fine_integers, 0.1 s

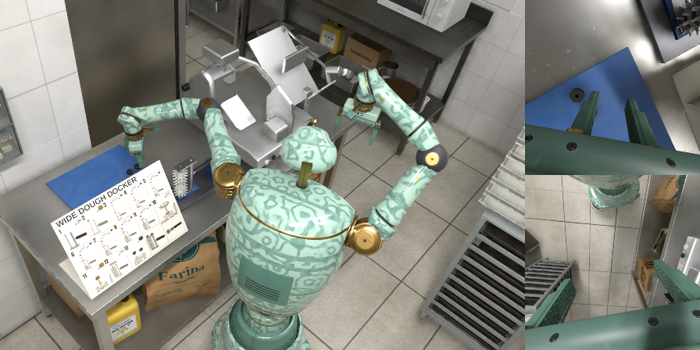R 338 -85 459, 0 0 -100, 0 100 0, 110. L 183 664 103, 1 -16 -99, -86 -50 7, 36. Base. Camera -979 -215 1498, 67 22 -71, 40 -91 11
33757,-8477,45857,1,31411,77,11000,18260,66419,10282,26078,-14869,1324,3639,0,0,0

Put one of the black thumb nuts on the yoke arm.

33762,-8489,45852,3,31409,70,11000,18000,69261,8347,27800,-13217,642,3639,-3,1,-4
